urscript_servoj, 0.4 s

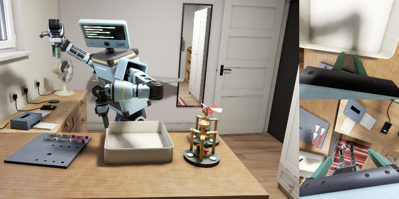R joints 138 28 -78 89 -60 115 -109, 412 -131 490, 0 0 -100, 0 -100 0, 110. L joints 34 84 -20 125 84 -100 4, 310 443 151, -15 10 -98, 54 84 0, 29. Torso joints 473. Base. Camera 871 1632 666, -56 -78 -27, -82 58 3
servoj([2.4132, 0.4862, -1.3579, 1.5610, -1.0543, 2.0036, -1.9002]) # right
rq_move(0) # right
servoj([0.5946, 1.4696, -0.3557, 2.1816, 1.4646, -1.7531, 0.0777]) # left
rq_move(188) # left
set_torso([0.473])
set_base([0.000, 0.000, 0.0000])

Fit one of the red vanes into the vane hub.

servoj([2.4124, 0.4869, -1.3613, 1.5627, -1.0532, 2.0003, -1.9004]) # right
servoj([1.0272, 1.1377, -0.7187, 2.1026, 1.3162, -1.8228, 0.1125]) # left
set_base([0.000, 0.000, 0.0001])
